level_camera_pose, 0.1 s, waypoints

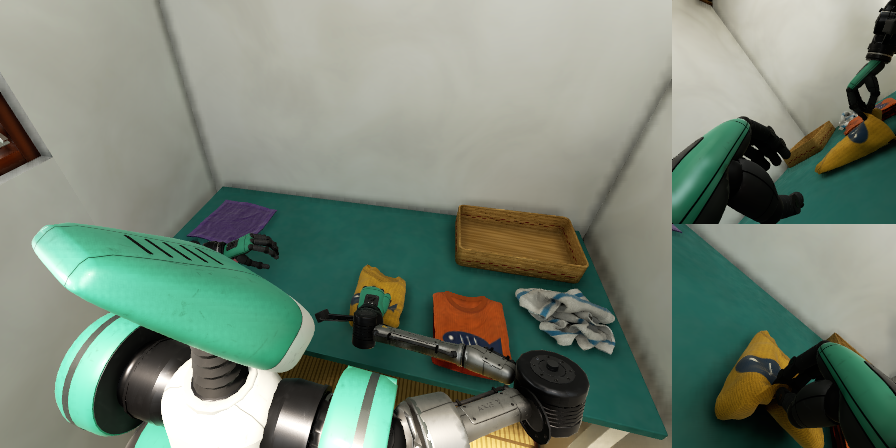R 62 767 576, 8 95 31, 22 -32 92, 0, tips 16 53 119, 23 63 127, 3 57 126, -12 51 122, -28 53 109. L -229 724 735, 79 62 4, -61 79 -3, 40, tips 14 -19 125, 21 -75 125, 4 -74 125, -13 -75 122, -28 -77 109. Base. Camera 1651, -2 62 78, 100 4 0
R515692394508595531522468592000t500500500i500500500m500500500r500500500l500500500 L443681434579562504439579497040t500500500i500500500m500500500r500500500l500500500 B500500500

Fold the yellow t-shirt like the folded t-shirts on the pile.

R515696393506597525522474594000t505524484i497472487m502489494r500501500l500501500 L443681434579562504438579497041 B500499500
